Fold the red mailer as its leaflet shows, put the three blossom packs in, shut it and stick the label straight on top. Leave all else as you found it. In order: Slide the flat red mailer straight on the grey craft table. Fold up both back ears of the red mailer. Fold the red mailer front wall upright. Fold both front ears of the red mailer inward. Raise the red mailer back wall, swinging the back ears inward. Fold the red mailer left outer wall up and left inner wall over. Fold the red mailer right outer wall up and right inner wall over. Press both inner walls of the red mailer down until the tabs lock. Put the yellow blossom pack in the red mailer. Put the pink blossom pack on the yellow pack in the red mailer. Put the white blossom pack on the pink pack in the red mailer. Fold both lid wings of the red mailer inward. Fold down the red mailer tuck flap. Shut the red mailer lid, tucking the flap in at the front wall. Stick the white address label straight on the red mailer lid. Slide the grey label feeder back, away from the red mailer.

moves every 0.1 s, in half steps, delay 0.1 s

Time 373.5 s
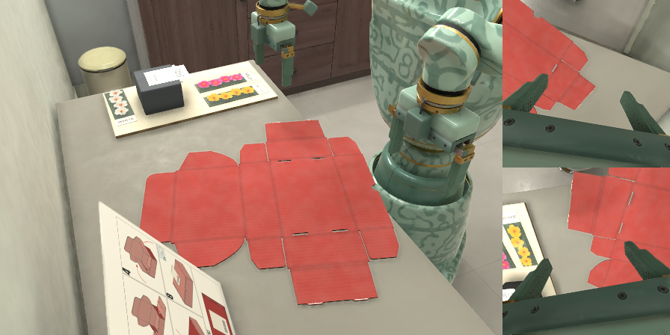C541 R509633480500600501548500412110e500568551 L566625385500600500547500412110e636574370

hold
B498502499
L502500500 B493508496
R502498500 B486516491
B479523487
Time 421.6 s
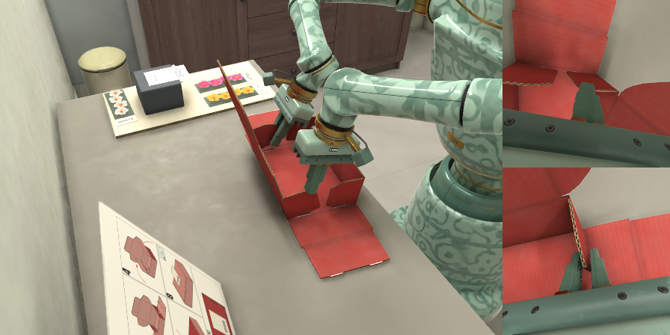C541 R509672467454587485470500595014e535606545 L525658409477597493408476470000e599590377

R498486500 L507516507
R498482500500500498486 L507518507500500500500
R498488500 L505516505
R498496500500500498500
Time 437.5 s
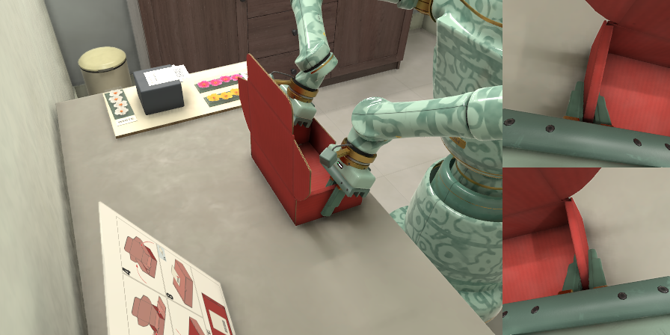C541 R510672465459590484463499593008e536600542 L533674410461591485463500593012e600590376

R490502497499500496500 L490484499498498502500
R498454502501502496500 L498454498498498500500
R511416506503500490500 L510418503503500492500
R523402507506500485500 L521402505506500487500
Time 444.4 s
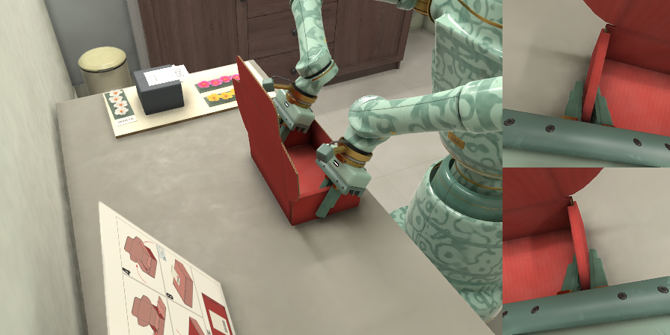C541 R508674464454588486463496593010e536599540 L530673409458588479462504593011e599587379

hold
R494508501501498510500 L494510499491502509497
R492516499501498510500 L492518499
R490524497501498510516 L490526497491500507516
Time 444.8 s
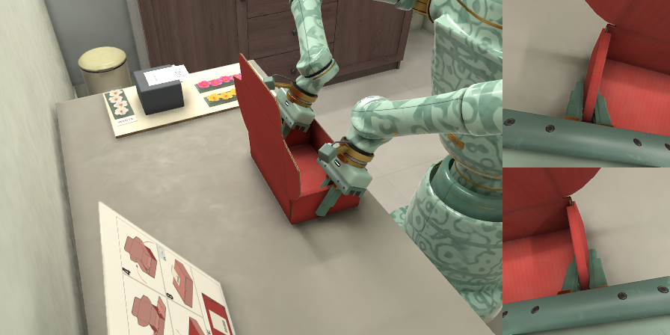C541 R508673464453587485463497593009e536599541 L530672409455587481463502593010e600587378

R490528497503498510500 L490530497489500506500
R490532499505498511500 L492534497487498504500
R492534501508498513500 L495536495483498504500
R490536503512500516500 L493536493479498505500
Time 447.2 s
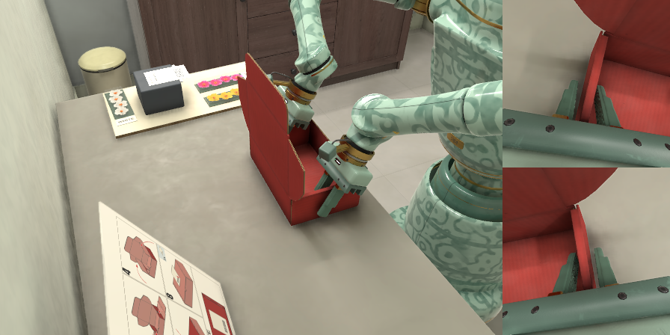C541 R508672464454587483462498593025e536599542 L530671409455587481462501593026e600587377

R502478500 L500478502e503482505
R502452500 L502450502e512466504
R504426503 L504426503e520456499
R508416503 L508418501e527456498
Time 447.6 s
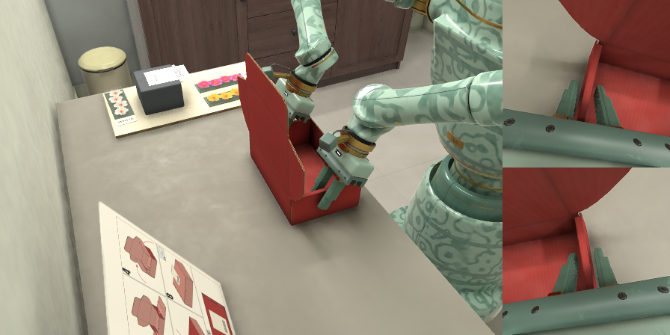C541 R508665464454587483462498593025e536596542 L530664409455587481462501593026e601583378

R513426510500500498500 L514426500500500498500e529460494
R521442519503502490510 L529442496503500490509e532466490
R543460539516504462500 L554458492516500460500
R563468552526506433516 L576468493528504433505
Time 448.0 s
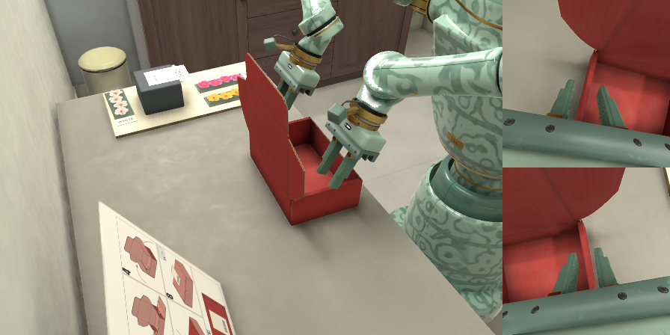C541 R513649469465593488464498593035e539585547 L536648408466593485462502593035e609573376

R549480556522504432500 L565480499528504435500
R516490557515502452505 L542490502521504454500
R476500569508500475500 L520496503512502475500
R446502579503498492506 L508498501
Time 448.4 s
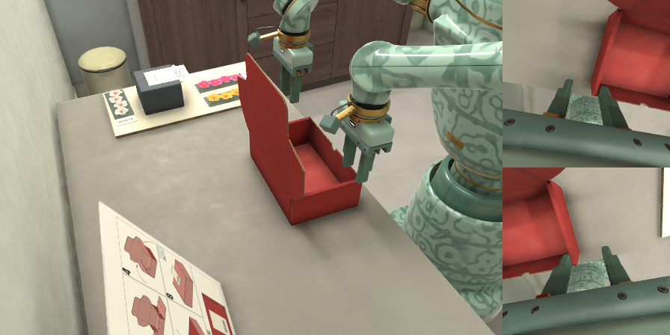C541 R517646481500600500465500594046e540584551 L546645408499600501465499594040e609574376

R434502594500496498500
R434502606500496500506
R436502608
R436500606502498500506e514502546
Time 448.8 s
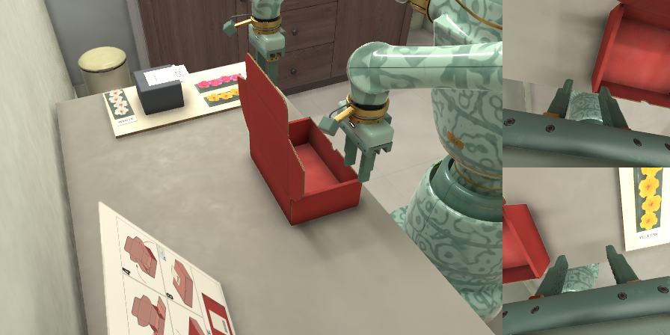C541 R504647500500600499463501593058e542585561 L546645408500600501465499594040e609574376

R431498601502496500500e513502534
R428496593500496502504e507504521
R434498579e501504508
R449498559
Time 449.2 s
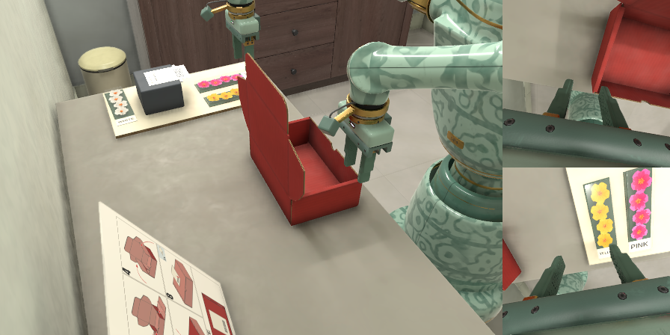C541 R489646521501600499461501592068e545587569 L546645408500600501465499594040e609574376

R471498532
hold
R500498500
R502498500502498500500
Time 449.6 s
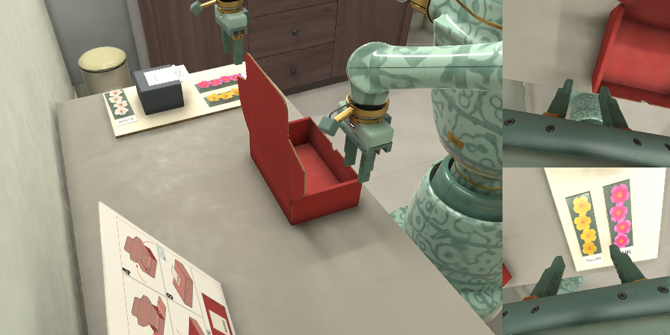C541 R484646527500600500461501592068e544587569 L546645408500600501465499594040e609574376

hold
hold
R500500498
hold
hold
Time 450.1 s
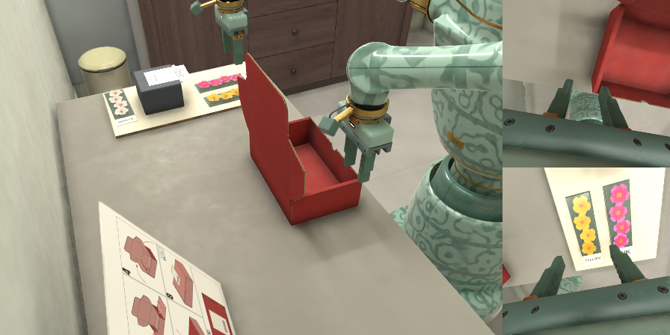C541 R484646527500600500460500592068e544587568 L546645408500600501465499594040e609574376

L500496500
hold
hold
hold
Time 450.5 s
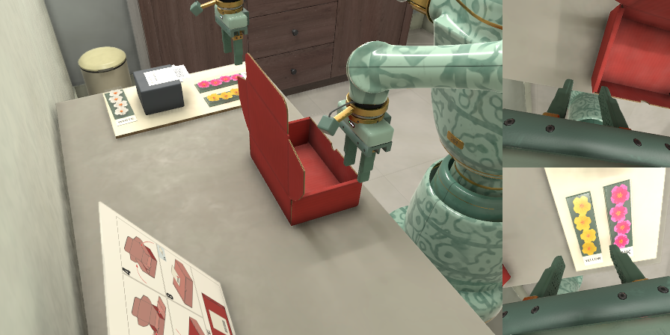C541 R484646527500600500460500592068e544587568 L546645408500600501465499594040e609574376

R504532503
R505566505
R505590507
R505596505
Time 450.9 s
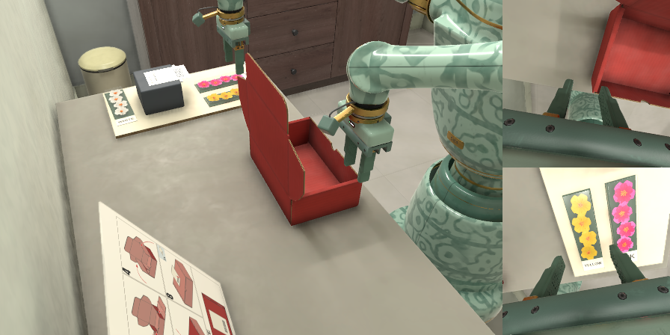C541 R485656528500600500460500592068e544590569 L546645408500600501465499594040e609574376

R504580503
R502558500
R500540500
R502528500500502502488
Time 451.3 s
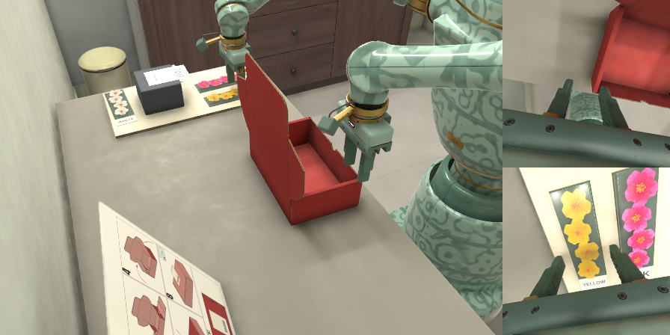C541 R485672528501600500460500592068e542598570 L546645408500600501465499594040e609574376

R502516500
R500508500500500500500
hold
R502500500 L502500500
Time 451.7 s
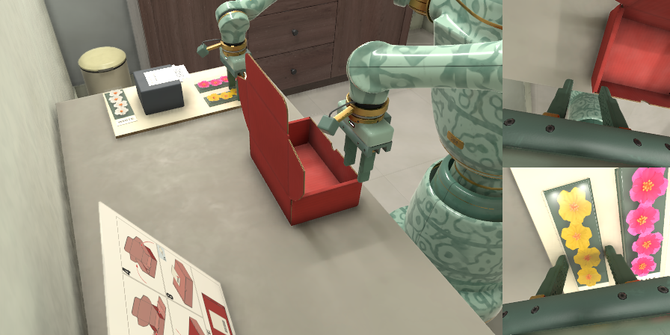C541 R485675528500600500460500592056e542601570 L546645408500600501465499594040e609574376

hold
hold
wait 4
R502496500
R502494500
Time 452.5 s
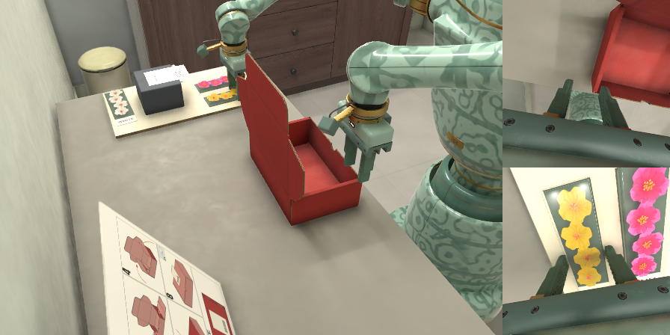C541 R485675528500600500460500592056e542601570 L546645408500600501465499594040e609574376

hold
hold
hold
R500500500500500500497
R500500500500500500496
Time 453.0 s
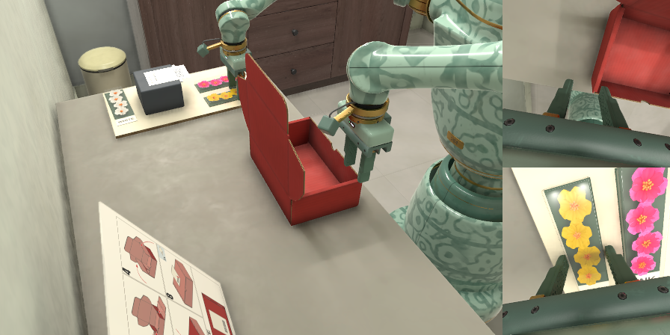C541 R485675528500600500460500592056e542600570 L546645408500600501465499594040e609574376

hold
hold
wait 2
R502478500
R502438500
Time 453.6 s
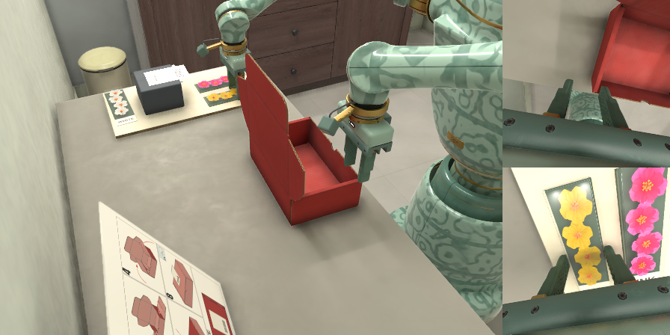C541 R485673528500600500460500592054e542600570 L546645408500600501465499594040e609574376

R502402500500496500500
R504384499500488500500
R519396481500472500500
R544426448500454500500
